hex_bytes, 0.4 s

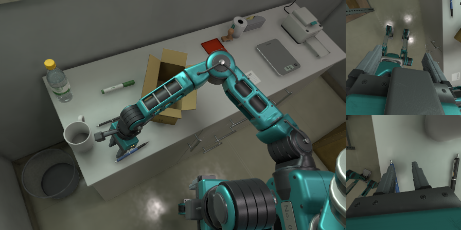R -56 807 251, -24 95 -18, -60 0 80, 38. L 146 495 25, 0 100 0, 0 0 100, 94. Camera 851, 16 88 44, 98 -18 0

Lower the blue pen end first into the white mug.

7FF77D7C47FD5217FE974800800800800800800000
